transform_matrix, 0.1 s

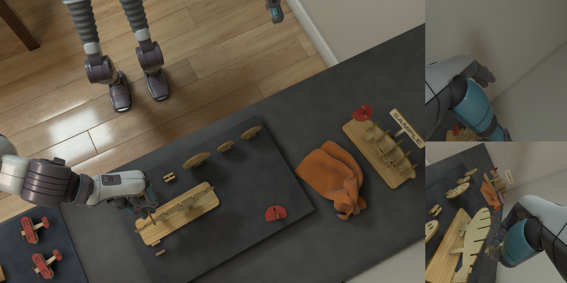R 797 -1 988, 53 21 -82, -15 98 15, 0, tips 21 47 153, 25 67 155, 9 56 79. L 567 403 1357, 90 37 -23, 38 -93 0, 119, tips 21 13 152, 30 -130 154, 6 -130 154. Camera 965 112 1984, -28 8 -96, 29 96 0
right matrix: -0.831 -0.152 0.534 0.797 -0.042 0.976 0.213 -0.001 -0.554 0.155 -0.818 0.988; gripper: 0.000; thumb: 0.021 0.047 0.153; index: 0.025 0.067 0.155; middle: 0.009 0.056 0.079
left matrix: 0.213 0.379 0.901 0.567 0.087 -0.925 0.369 0.403 0.973 -0.001 -0.230 1.357; gripper: 0.119; thumb: 0.021 0.013 0.152; index: 0.030 -0.130 0.154; middle: 0.006 -0.130 0.154

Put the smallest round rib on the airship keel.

right matrix: -0.830 -0.144 0.538 0.797 -0.030 0.976 0.215 0.000 -0.556 0.163 -0.815 0.983; thumb: 0.022 0.055 0.150; index: 0.026 0.059 0.152
left matrix: 0.213 0.379 0.901 0.567 0.087 -0.925 0.369 0.403 0.973 0.000 -0.230 1.357
